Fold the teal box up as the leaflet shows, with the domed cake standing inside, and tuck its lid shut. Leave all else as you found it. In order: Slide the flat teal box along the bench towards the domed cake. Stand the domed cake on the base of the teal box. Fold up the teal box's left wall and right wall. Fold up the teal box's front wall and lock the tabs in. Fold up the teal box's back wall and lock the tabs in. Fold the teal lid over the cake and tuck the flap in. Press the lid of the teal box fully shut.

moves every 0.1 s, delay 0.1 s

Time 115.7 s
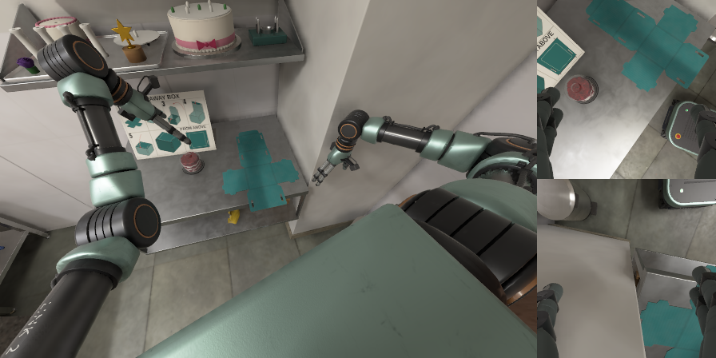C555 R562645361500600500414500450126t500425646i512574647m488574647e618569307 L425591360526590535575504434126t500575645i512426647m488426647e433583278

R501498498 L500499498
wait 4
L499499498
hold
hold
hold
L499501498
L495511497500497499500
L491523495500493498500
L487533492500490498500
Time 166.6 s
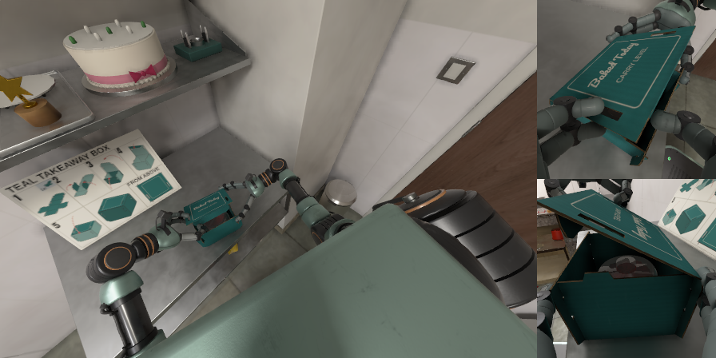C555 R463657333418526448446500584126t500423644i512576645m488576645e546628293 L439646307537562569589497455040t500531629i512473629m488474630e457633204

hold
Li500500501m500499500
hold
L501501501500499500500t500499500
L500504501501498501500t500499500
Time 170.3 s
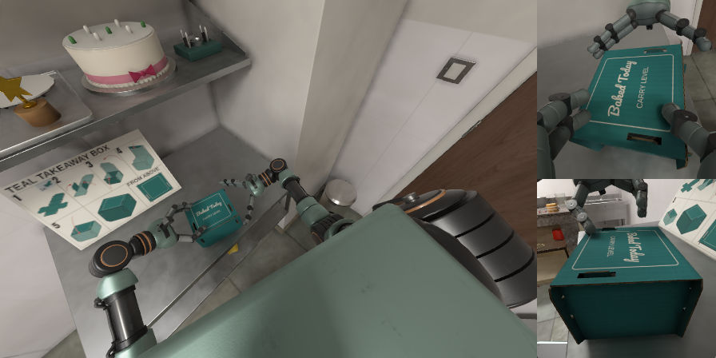C555 R463657332419526448446500584126t500398626i512600630m488602629e546628293 L437647311546556569568528432072t500545646i512456647m488455647e448634204

hold
Lt500501500
hold
Lt500502500
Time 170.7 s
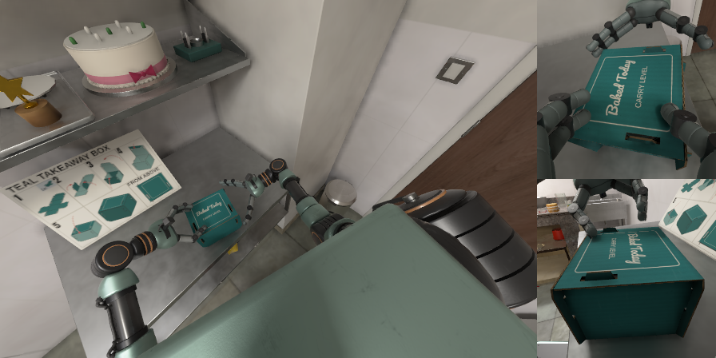C555 R462657333419526448446500584126t500398626i512600630m488602629e546628294 L437648312547555569568528432071t500544645i512456647m488455647e448634204

R501498500 L499504499t500506500i500496500m500496500
R510490504 L499494498t500516500i500487500m500488500
R520481507 L496483496t500528499i500480500m500480500
R530475502 L487477487t500533497i500476500m500476500
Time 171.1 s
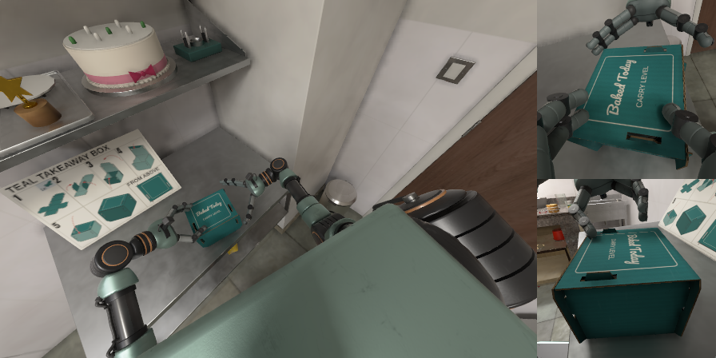C555 R464656333419526448446500584126t500398626i512600630m488602629e547628294 L437647311547556568568527432080t500549645i512451647m488451647e448634204

R535473494 L479480477t500518499i500485500m500485500
R535475486 L474484472t500504501i500490499m500490499
R530479483 L473488473
R525484485 L474490476t500498501
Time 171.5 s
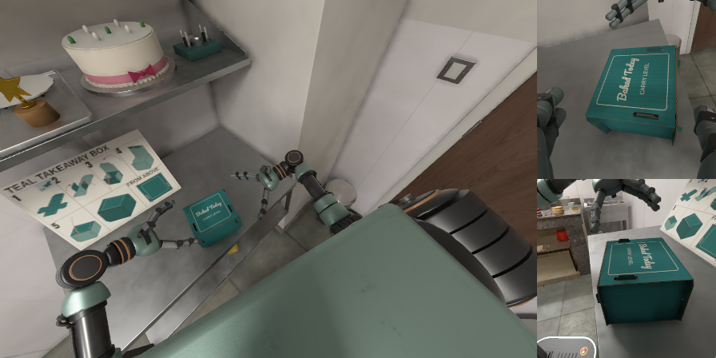C555 R478645332419526448446500584126t500398626i512600630m488602629e562628292 L429639303546556569567528432126t500577645i512428647m488428647e432631193

R519488489 L478491480
R512493493 L483493483
L486494486
L492496491
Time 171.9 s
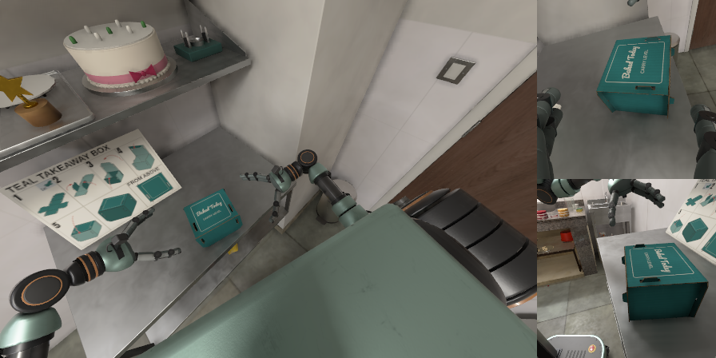C555 R487640328419526448446500584126t500398626i512600630m488602629e574626289 L419635294546556569567528432126t500575646i512426646m488426647e411619178

hold
hold
R501499500
hold
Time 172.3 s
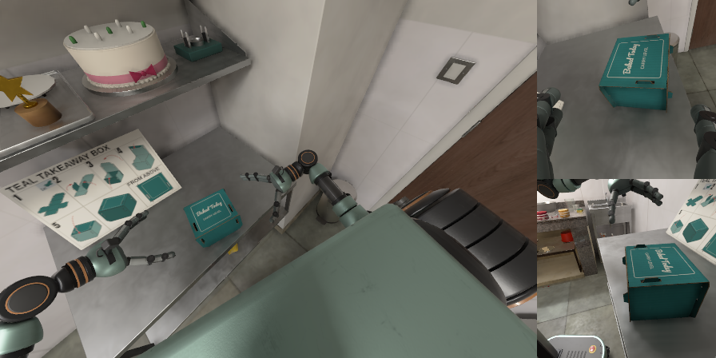C555 R487640328419526448446500584126t500398626i512600630m488602629e575626289 L417634292546556569568528432126t500576646i512426646m488426647e407614175

hold
L500500498
hold
hold
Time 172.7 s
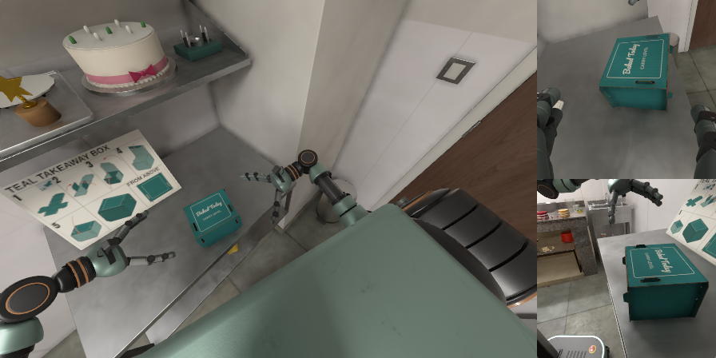C555 R487640328419526448446500584126t500398626i512600630m488602629e574626289 L417635292546556569567528432126t500576646i512426646m488426647e407614174

hold
hold
hold
hold
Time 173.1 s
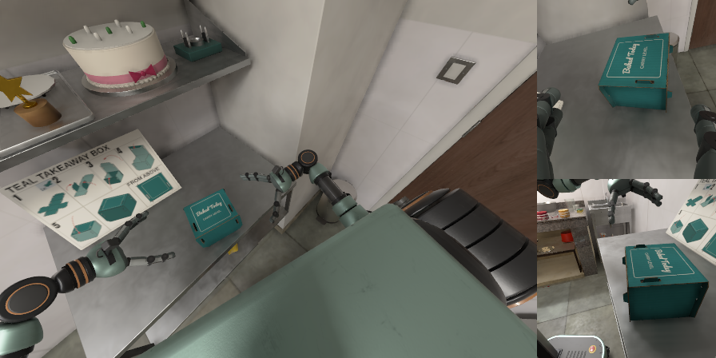C555 R487640328419526448446500584126t500398626i512600630m488602629e574626289 L417635291546556569567528432126t500576646i512426646m488426647e407614174

hold
hold
hold
hold
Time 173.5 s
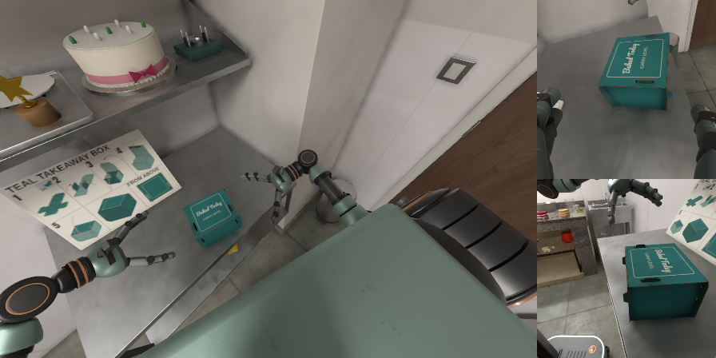C555 R487640328419526448446500584126t500398626i512600630m488602629e574626289 L417635292546556569567528432126t500576646i512426646m488426647e407614174

done
